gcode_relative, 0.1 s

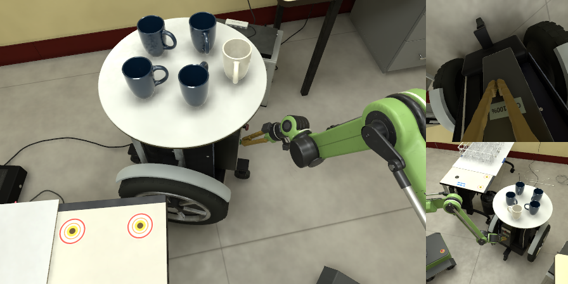R 826 -422 425, 62 15 -77, -23 97 1, 0. Camera 546 218 1608, 29 -41 -86, -83 -55 -1

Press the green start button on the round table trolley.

G91 G1 X0.0 Y0.0 Z0.0 A0.0 B0.0 C0.0 S0.3
